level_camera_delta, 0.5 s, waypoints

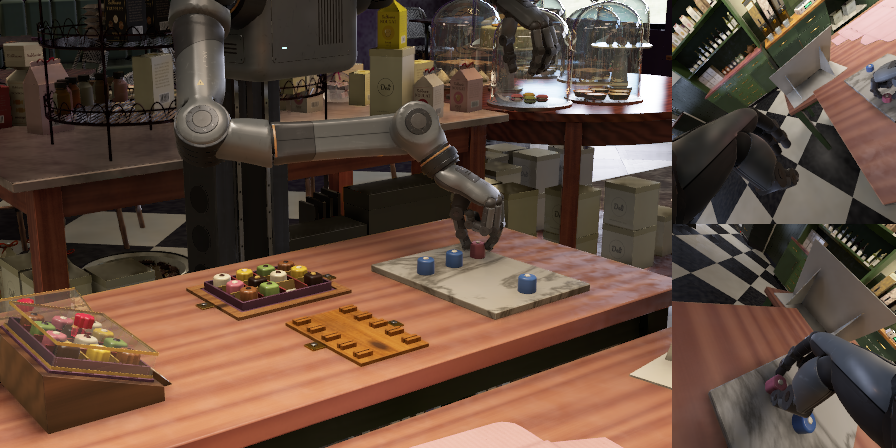R 231 468 1569, 2 100 0, 92 -2 -40, 9, tips 17 27 123, 25 62 125, 6 44 69, -13 40 61. L 354 215 1888, 0 100 0, -72 0 70, 32, tips 17 -23 124, 26 -71 125, 6 -71 124, -15 -72 121. Camera 506, 0 27 96, 100 1 0

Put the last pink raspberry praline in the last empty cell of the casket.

R485465495500500500491t501506498i499494498m500500496r500501497 L500500500t500501500i500500500m500500500r500500500
